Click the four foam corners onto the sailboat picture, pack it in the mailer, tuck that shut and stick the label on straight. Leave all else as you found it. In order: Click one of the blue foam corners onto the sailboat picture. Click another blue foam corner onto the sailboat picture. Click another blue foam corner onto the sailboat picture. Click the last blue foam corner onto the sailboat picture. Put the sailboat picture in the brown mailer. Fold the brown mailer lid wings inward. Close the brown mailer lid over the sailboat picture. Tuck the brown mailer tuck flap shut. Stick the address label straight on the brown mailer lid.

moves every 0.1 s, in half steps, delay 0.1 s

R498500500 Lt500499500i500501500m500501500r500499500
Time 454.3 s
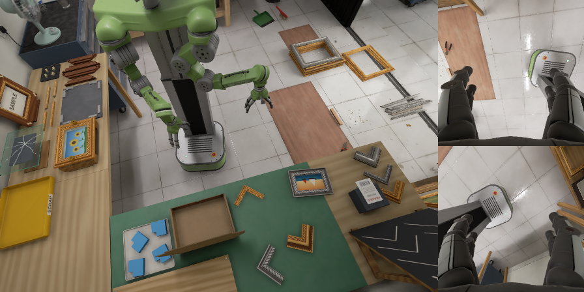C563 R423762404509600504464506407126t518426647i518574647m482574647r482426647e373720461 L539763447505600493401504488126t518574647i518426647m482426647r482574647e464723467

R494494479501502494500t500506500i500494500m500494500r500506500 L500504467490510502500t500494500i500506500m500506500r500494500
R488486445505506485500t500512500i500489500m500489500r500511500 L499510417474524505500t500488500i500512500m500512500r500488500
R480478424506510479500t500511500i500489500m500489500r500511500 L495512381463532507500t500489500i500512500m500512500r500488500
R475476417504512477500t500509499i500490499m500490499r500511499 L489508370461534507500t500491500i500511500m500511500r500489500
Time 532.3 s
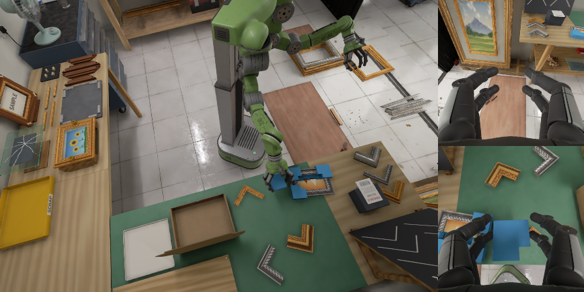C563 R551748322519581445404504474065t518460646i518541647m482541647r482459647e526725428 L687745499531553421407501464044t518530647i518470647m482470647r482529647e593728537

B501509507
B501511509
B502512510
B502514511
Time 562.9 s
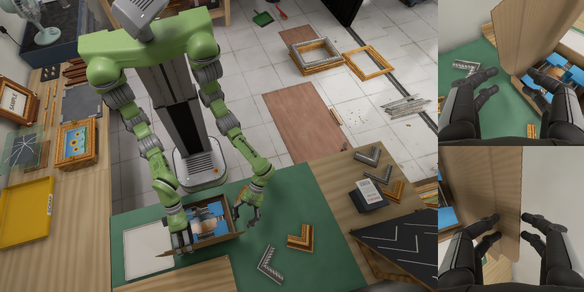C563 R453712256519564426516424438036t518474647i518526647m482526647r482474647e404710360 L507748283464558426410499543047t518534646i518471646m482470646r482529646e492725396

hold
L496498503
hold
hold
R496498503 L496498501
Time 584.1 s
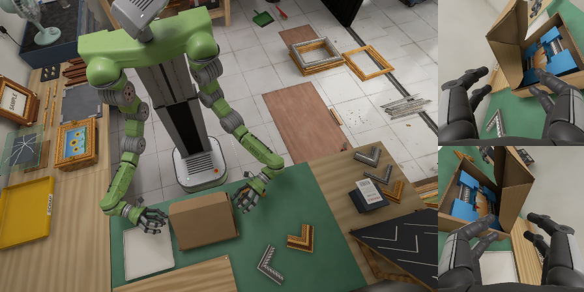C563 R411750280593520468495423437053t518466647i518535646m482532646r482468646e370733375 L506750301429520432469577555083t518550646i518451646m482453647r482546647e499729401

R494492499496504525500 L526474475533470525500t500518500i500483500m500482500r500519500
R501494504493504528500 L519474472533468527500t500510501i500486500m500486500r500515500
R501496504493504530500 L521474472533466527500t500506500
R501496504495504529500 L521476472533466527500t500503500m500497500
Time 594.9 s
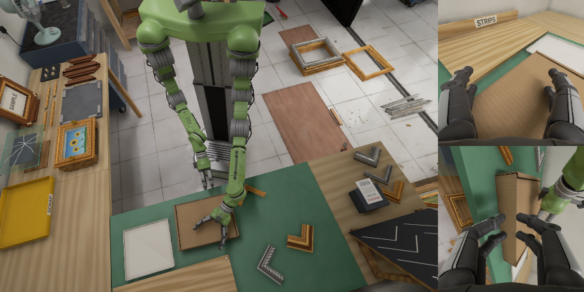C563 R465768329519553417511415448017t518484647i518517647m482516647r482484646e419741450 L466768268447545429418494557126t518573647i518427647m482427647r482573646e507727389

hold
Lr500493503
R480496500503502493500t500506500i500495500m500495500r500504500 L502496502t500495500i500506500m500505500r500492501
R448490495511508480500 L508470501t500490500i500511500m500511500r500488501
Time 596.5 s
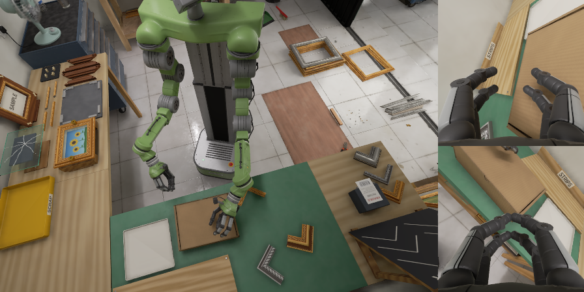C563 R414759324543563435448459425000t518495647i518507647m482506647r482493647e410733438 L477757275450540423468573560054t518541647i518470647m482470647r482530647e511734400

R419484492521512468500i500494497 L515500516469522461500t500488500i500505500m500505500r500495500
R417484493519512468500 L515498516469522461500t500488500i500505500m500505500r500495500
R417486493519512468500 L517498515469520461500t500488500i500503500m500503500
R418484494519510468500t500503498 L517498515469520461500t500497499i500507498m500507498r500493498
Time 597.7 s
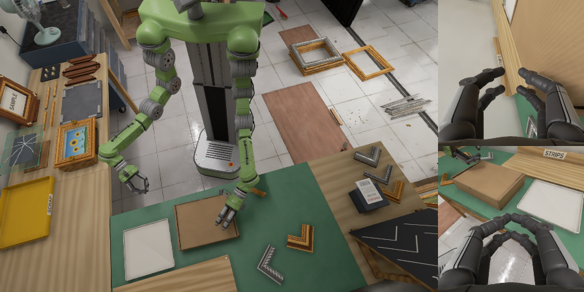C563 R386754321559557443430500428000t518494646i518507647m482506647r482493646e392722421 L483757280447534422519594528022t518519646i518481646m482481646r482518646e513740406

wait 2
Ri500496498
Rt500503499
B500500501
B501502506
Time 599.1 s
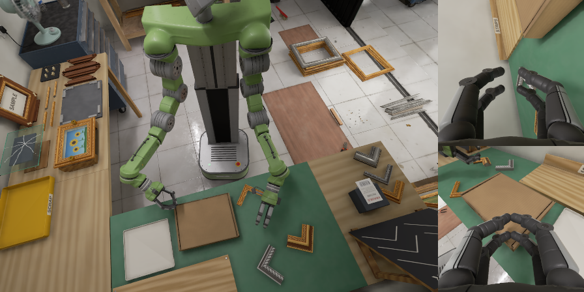C563 R430754301570557458448500414000t518494646i518507646m482505646r482493646e410722402 L533757282466534412512594532022t518519646i518481646m482481646r482519646e532739411

B510523578
B510524581
B510525581
B509524579
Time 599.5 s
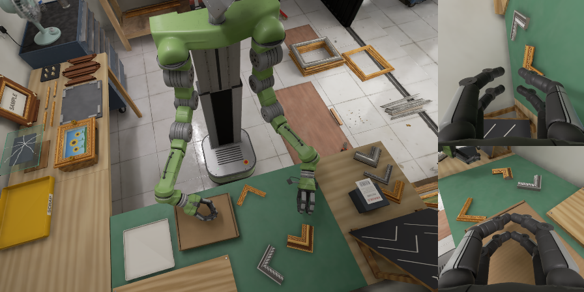C563 R479754290578557475470500405000t518494646i518507646m482506646r482493646e435722385 L584757297488534407504594534022t518519646i518481646m482481646r482519646e552739421

B509523577
B509522573
R496498503 B508520567
B507518560
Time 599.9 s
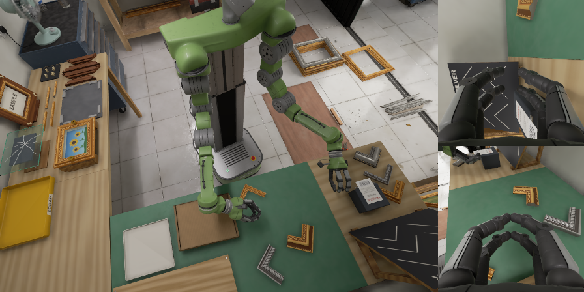C563 R527754292582557493492500400000t518494646i518507646m482506646r482493646e464722374 L628757322509534406497594534022t518519646i518481646m482481646r482519646e569740436

B507515552
B506512543
Rt500502499 B504510534
B503507523
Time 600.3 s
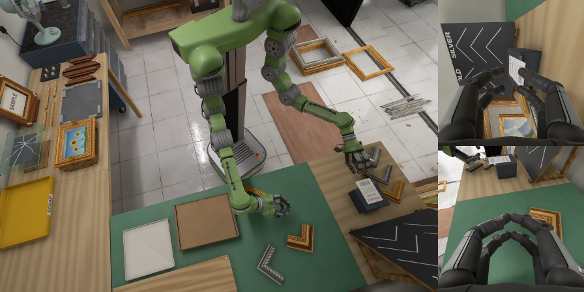C563 R558754299582558505507500400000t518494646i518507646m482506646r482493646e485722370 L653757343522534409492594533022t518519646i518481646m482481646r482519646e579739449

Ri500497499 B502503511
hold
hold
L492520479 B500500500
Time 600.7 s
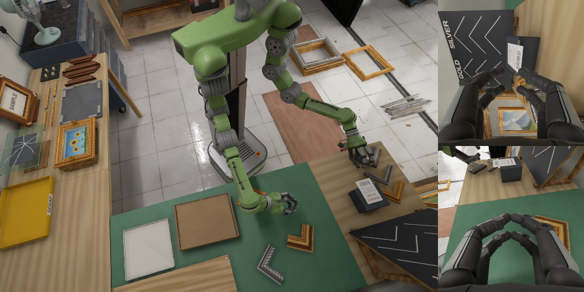C563 R564754301581558508510500400000t518494646i518507646m482506646r482493646e491722370 L658757348525534409491594533022t518519646i518481646m482481646r482519646e581740452

L493542461500502500500
L496552454
L498546456500502500500
L499532462
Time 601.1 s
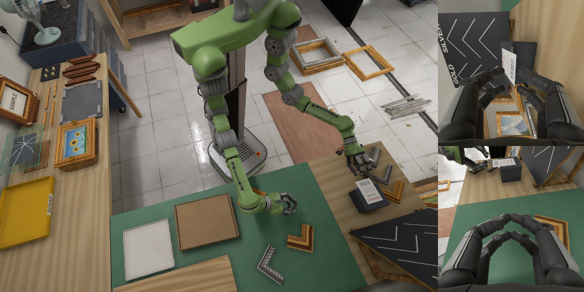C563 R564754301582557508510500400000t518494646i518507646m482506646r482493646e491722370 L657765339524534409491594533022t518519646i518481646m482481646r482519646e583739448

L500516465
Rt500503499 L503504469
L505500473
L505500485
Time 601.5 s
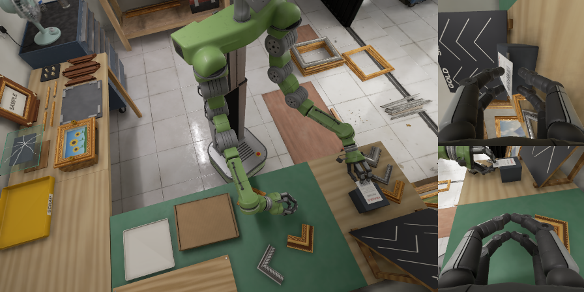C563 R564754301582557508510500400000t518494646i518507646m482506646r482493646e491722370 L658769331524534409492594533022t518519646i518481646m482481646r482519646e587738443

hold
L498498502
hold
Lt500498500i500502500m500502500r500498500
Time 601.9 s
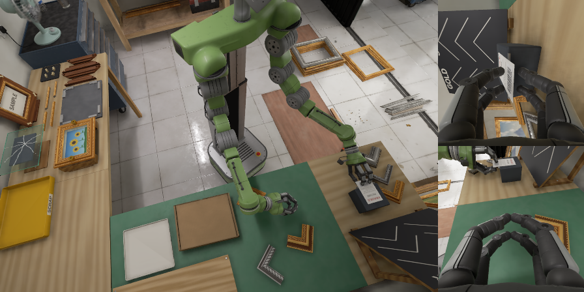C563 R564754301582557508510500400000t518494646i518507646m482506646r482493646e491722370 L658769330524534409491594533022t518519646i518481646m482481646r482519646e588737441

Lt500495500i500505500m500505500r500496500
hold
Lt500495500i500505500m500505500r500496500
Lt500495500i500505500m500505500r500496500
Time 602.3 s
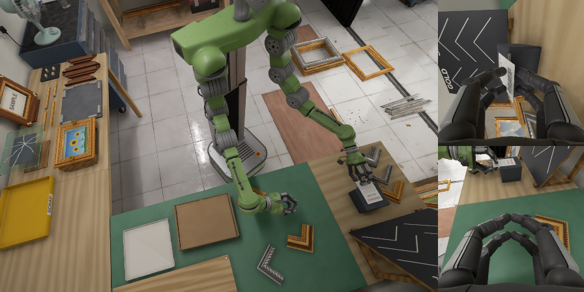C563 R564754301582557508510500400000t518494646i518507646m482506646r482493646e491722370 L658769330524534409491594533013t518515646i518485647m482485646r482515646e588737441

Lt500495500i500505500m500505500r500496500
Lt500495500i500505500m500505500r500496500
Lt500495500i500505500m500505500r500496500
Lt500495500i500505500m500505500r500496500
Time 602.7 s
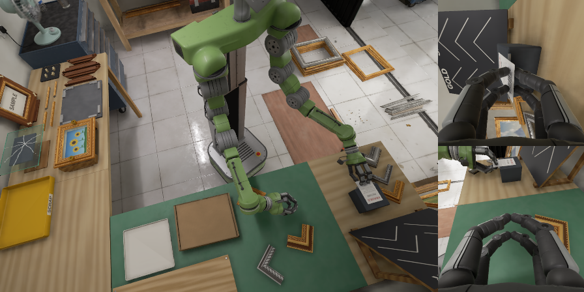C563 R564754301582557508510500400000t518494646i518507646m482506646r482493646e491722370 L658769330524534409491594533002t518508646i518491647m482491647r482511646e588737441

Li500501500m500505500r500496500
Lt500501500m500500499r500496501
Lt500498499i500503499m500503499r500499500
Lt500494497i500509496m500509496r500494497
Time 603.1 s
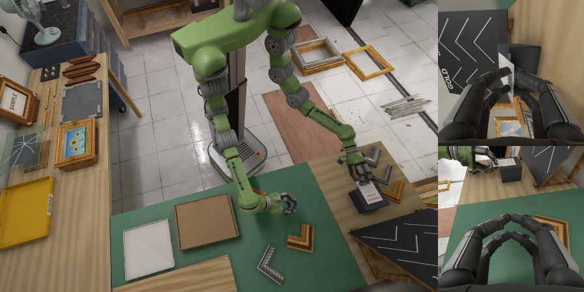C563 R564754301582557508510500400000t518494646i518507646m482506646r482493646e491722370 L658769330524534409491594533000t518507647i518491647m482492647r482508647e588737441

Lt500490496i500514494m500514494r500490495
Lt500489495i500516493m500515493r500488494
Rt500502499 Li500515493
hold
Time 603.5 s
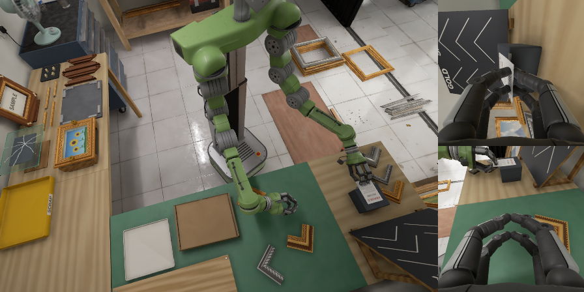C563 R564754301582557508510500400000t518494646i518507646m482506646r482493646e491722370 L658769330524534409492594533000t518506647i518493647m482493647r482507646e588737441

hold
hold
hold
L500498502
L500484502
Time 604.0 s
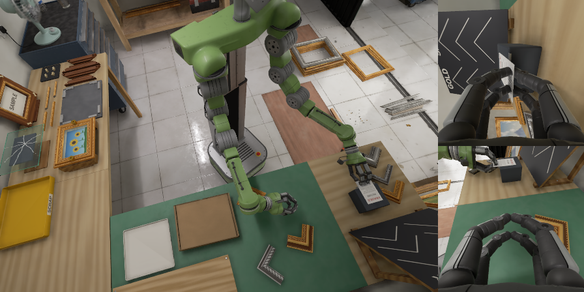C563 R564754301582557508510500400000t518494646i518507646m482506646r482493646e491722370 L658769330524534409492594533000t518506647i518493646m482494647r482506646e588737441

L498468502
L499458504
L499454506
L497446509
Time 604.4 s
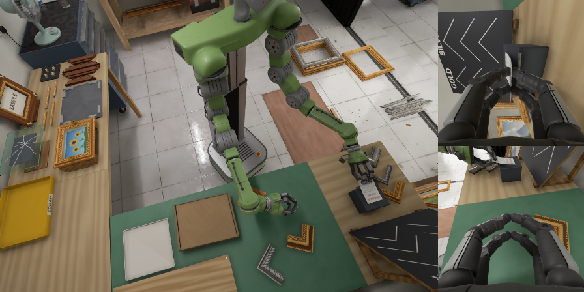C563 R564754300582557508510500400000t518494646i518507646m482506646r482493646e491722370 L658763330524534409491594533000t518505646i518494646m482494646r482506646e588736441

L496440511
L496436513
L490440512
R500498502t500503499 L454462506502496500500
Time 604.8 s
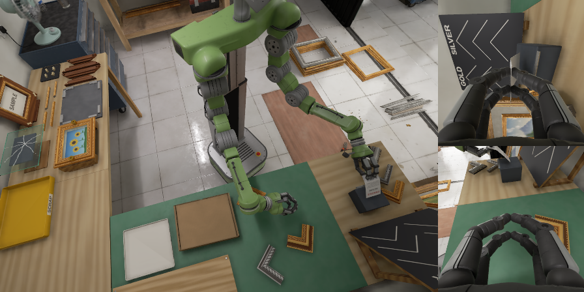C563 R564754301582557508510500400000t518494646i518507646m482506646r482493646e491722370 L657750332524534409491594533000t518505646i518494646m482494646r482506646e587734443

R501498504 L416486497504492501500
L395500494505490503500
R499498504 L393500493505490503500
L395502492506490501500
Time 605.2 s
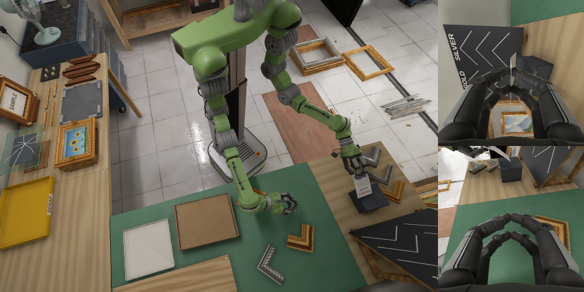C563 R564754301582557508510500400000t518494646i518507646m482506646r482493646e491722370 L640748332529538412488593536000t518505646i518494646m482494646r482506646e577736447

R502498502 L397502492506490501500
L397504494505490503500
R503500504 L399502494505490503500
L397502494505490503500
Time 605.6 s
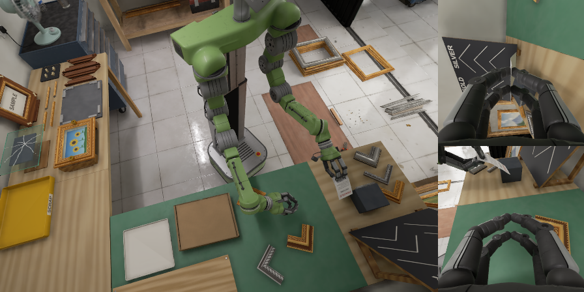C563 R564754301582557508510500400000t518494646i518507646m482506646r482493646e491722370 L618749330535542416484591539000t518505646i518494646m482494646r482506646e567737452

R501498504 L397502494505490503500
R503496504 L397502494507490503500
R503498504 L406500495506492501500
L442502496502494502500
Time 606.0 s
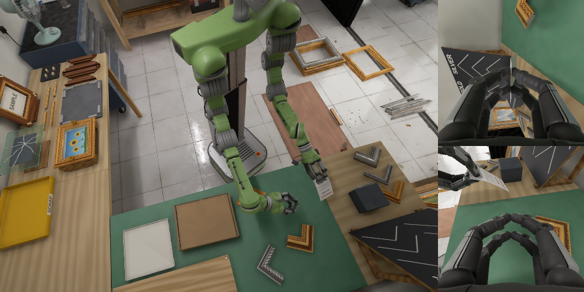C563 R565754301582557508510500400000t518494646i518507646m482506646r482493646e491722370 L596749328541546421479589541000t518505646i518494646m482494646r482506646e561737453

R501498504t500502499 L480500500500498502500
hold
hold
hold
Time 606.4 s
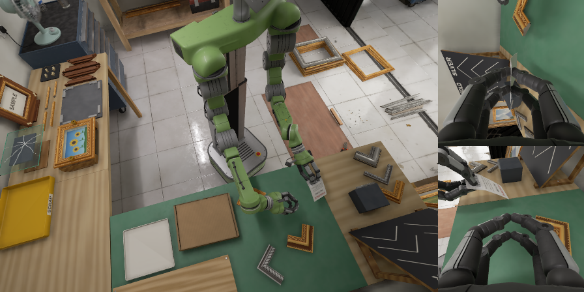C563 R565754301582557508510500400000t518494646i518507646m482506646r482493646e491722370 L591749328542547422478588542000t518505646i518494646m482494646r482506646e559737452

hold
hold
R501498504
L503500504
hold
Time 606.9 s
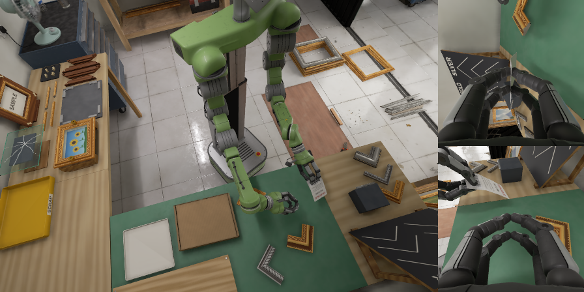C563 R565754301582557508510500400000t518494646i518507646m482506646r482493646e491722370 L591749328541547422478588542000t518505646i518494646m482494646r482506646e559737452

hold
L498498502
B499498499
B497492497
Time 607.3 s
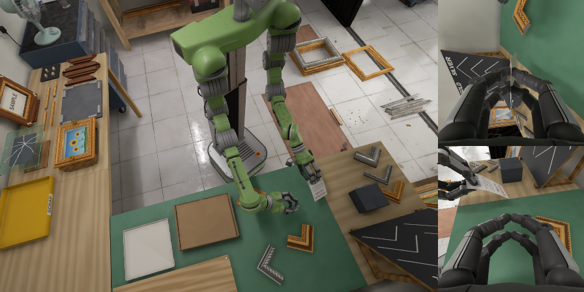C563 R565754302582557508510500400000t518494646i518507646m482506646r482493646e491722371 L592749328541547422478588542000t518505646i518494646m482494646r482506646e559737452

B494484493
B491475489
B488466485
B485459482
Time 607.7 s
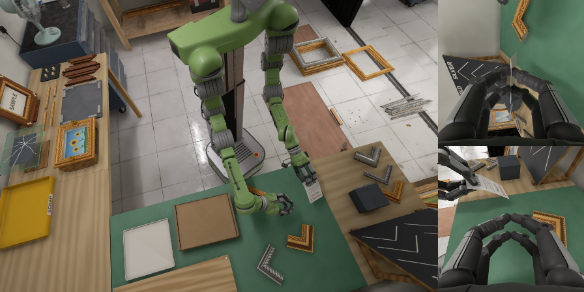C563 R557754299581558506508500400000t518494646i518507646m482506646r482493646e483722369 L584750325540547421479588542000t518505646i518494646m482494646r482506646e553737449

B483453479
B481448477
B479443475
B478441474
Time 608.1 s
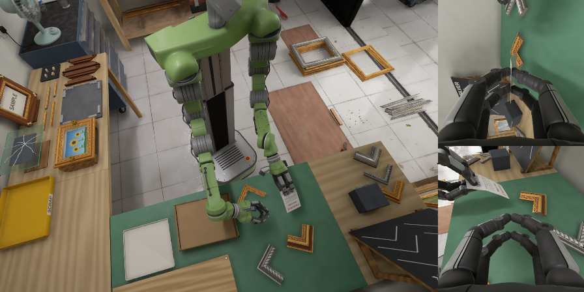C563 R526754290582557501502500400000t518494646i518507646m482506646r482493646e458722365 L555749314535547419482588543000t518505646i518494646m482494646r482506646e532737441

B477439473
B477439473
Rt500503499 B477439473
B478442474
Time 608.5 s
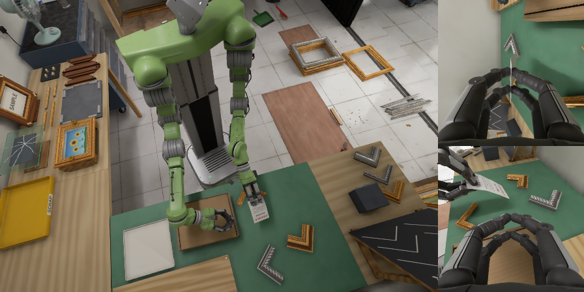C563 R486754281582557495494500400000t518494646i518507646m482506646r482493646e424722361 L516749303529547417485588545000t518505646i518494646m482494646r482506646e504737431

Ri500496498 B480445475
B481449477
B483455480
B486461483
